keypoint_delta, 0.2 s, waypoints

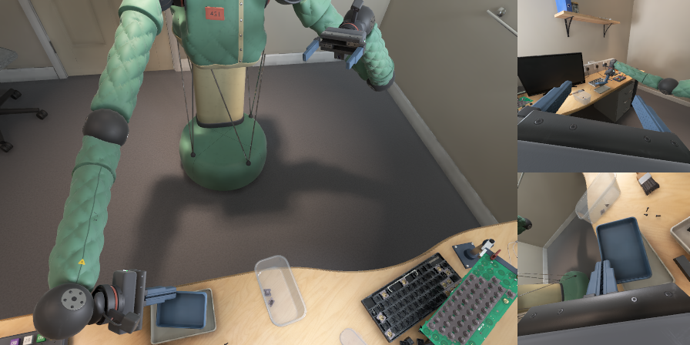R -143 721 185, 69 65 33, 2 44 -90, 2. L 214 453 703, -54 7 -84, -81 23 54, 110. Camera 822, 6 81 59, 100 -8 0

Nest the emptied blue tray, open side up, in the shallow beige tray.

R499517509476536471479522476 L500501500501499500501499500
